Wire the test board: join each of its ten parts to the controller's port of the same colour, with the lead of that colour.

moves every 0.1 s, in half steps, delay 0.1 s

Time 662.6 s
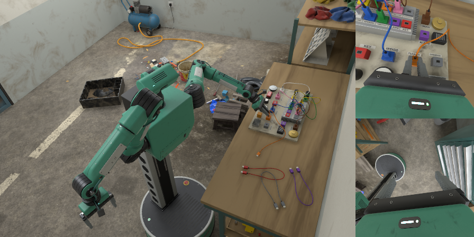C543 R386769399500600500431500428110e445678462 L610856618561571466451500413015e497785673

hold
hold
hold
hold
L498510501
L498516501
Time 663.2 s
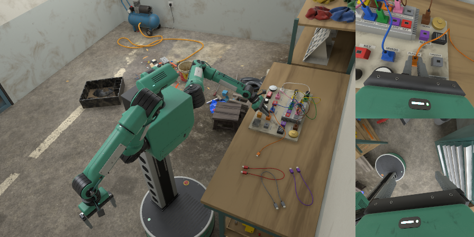C543 R386769399500600500431500428110e445678462 L610857618562571466451501413015e497785672

L498522501
L498528501
hold
hold
hold
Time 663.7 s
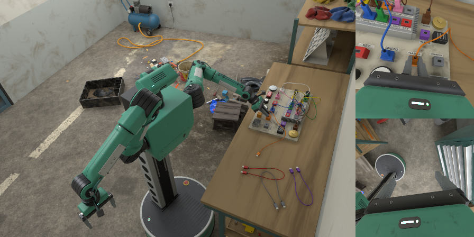C543 R386769399500600500431500428110e445678462 L610858618563570466451501413015e498786672

L498508501
L498500501502500504510
L497498499502500504509
L497496499
hold
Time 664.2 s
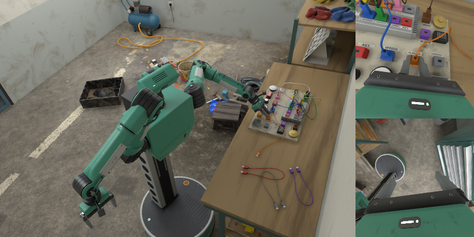C543 R387769399500600500431500428110e445678462 L611859618562571466451501413024e498785672

hold
L496494502
L496494502
L491490504
L486484507e483498501
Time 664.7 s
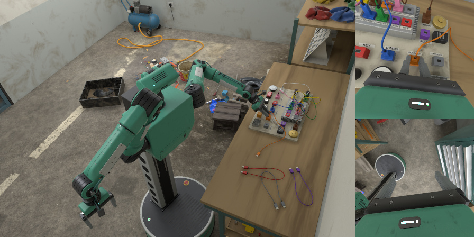C543 R386769399500600500431500428110e445678462 L610858618561571466451501413024e498785673

L477468511e469490504
L471452514e462480505
L473434513e463466506
L479424508e467470505
L488448503e481482502
